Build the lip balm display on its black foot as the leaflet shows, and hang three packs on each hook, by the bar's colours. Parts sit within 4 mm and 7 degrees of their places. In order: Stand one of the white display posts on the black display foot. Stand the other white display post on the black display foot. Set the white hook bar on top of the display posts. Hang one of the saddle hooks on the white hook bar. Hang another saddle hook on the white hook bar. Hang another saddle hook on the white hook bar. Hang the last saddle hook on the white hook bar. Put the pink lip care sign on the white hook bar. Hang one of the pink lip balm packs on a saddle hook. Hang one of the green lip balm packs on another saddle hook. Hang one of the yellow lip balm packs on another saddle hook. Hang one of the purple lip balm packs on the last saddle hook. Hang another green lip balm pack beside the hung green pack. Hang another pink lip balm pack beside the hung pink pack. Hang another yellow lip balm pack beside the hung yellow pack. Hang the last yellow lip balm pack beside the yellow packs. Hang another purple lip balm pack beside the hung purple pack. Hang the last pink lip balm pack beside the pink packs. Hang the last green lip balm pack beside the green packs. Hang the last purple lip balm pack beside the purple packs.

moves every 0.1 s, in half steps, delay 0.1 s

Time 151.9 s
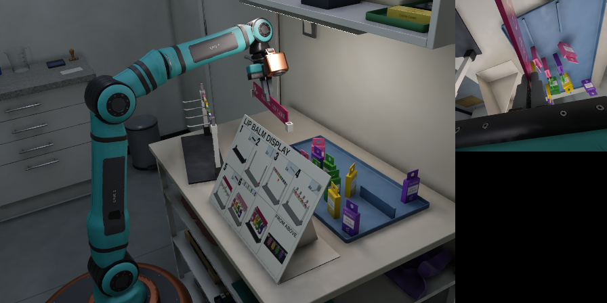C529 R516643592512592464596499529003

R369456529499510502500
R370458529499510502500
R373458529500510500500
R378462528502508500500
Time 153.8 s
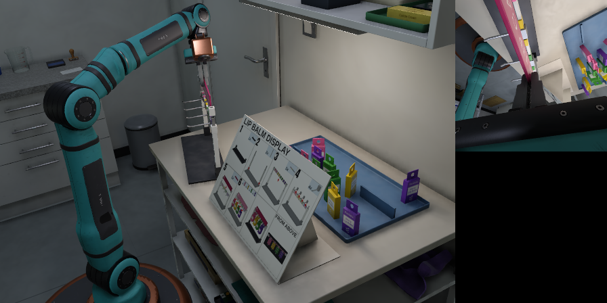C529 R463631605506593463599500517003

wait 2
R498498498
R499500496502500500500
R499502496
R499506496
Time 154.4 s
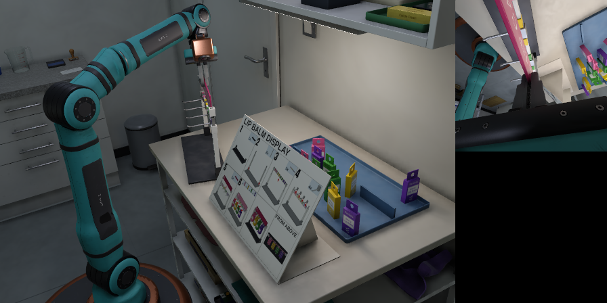C529 R464631604506593463599500517003

R498510498
R498512498
R498508498
R498504498
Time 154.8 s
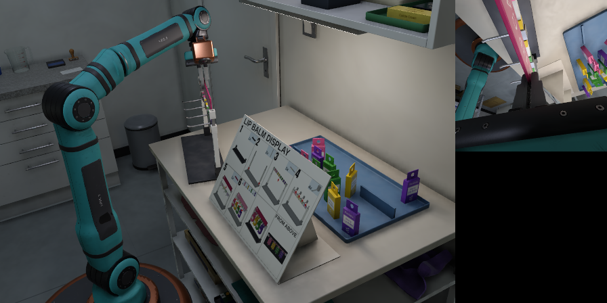C529 R464633604506593463599500517003

hold
hold
hold
R500504498
R504512499
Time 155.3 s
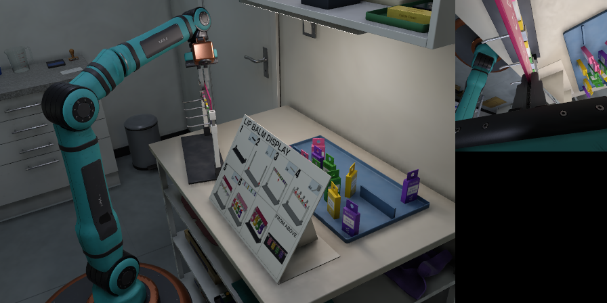C529 R464634604506593463599500517003

R506520499
R508522499
R506522499
R502518498
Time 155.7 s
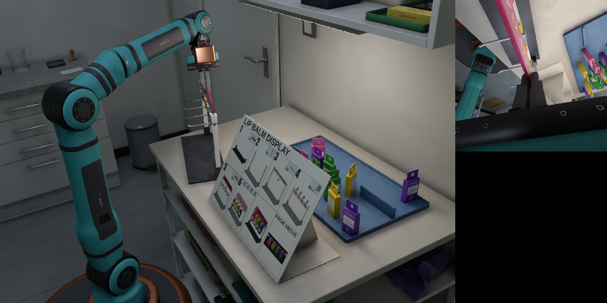C529 R465637604506593463599500517003

R496512497
R492506497
R490500496
hold
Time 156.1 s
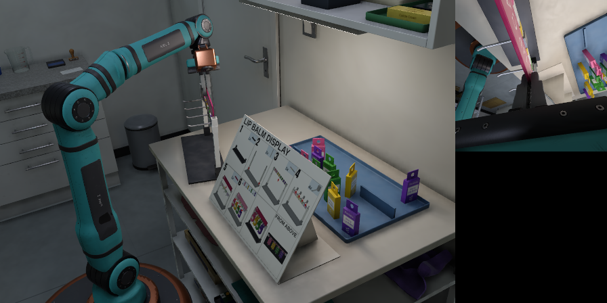C529 R464640604506593463599500517003

hold
hold
R498498498500500500515
hold
hold
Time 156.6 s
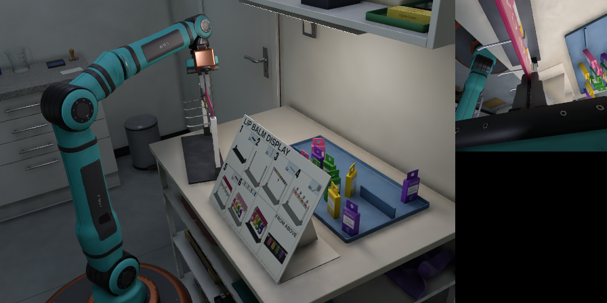C529 R464640604506593463599500517011

hold
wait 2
R497484516
R494470534
R491454551
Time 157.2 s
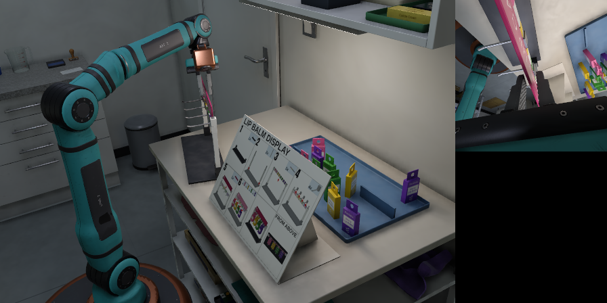C529 R464639605506593463599500517018

R492450549500502500504
R503454521500504500500
R519466481500510500505
R546484441498514500500
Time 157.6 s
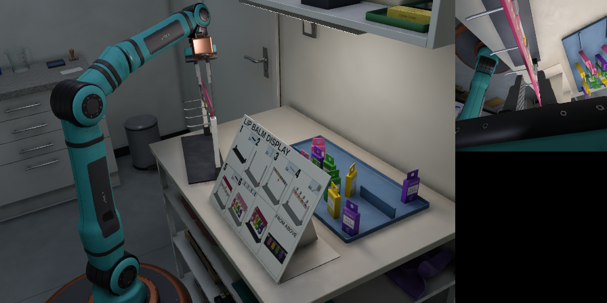C529 R463631612506593463599500515028

R568500419498516500505
R593516419498516500500
R609530430498516500500
R620540445498516500500
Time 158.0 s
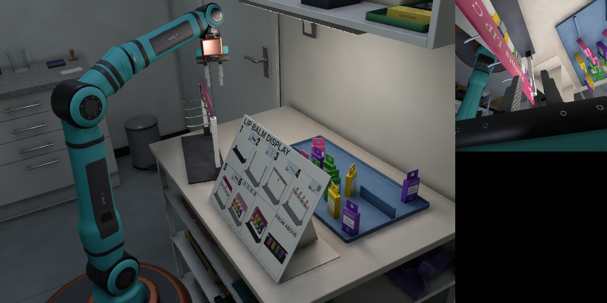C529 R475631600502593462600500506032

R627548455496516500506
R627550460496514498500
R628552466496514498500
R629552470498512498500
